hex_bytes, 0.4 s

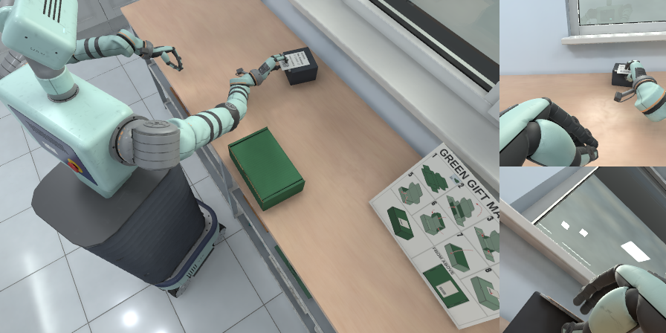R 94 944 968, 71 47 52, 48 -87 13, 22, tips 12 22 105, 18 57 105, 3 56 105. L -296 889 903, 54 75 -38, -57 -1 -82, 0, tips 12 -34 104, 18 -42 105, 4 -41 105. Base. Camera 1021, -3 88 47, 100 4 0

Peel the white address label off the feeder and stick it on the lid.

800800800800800800EA880183F8018007CB8018007BE801800800800800800800FFF800800800800800800800800800800800800
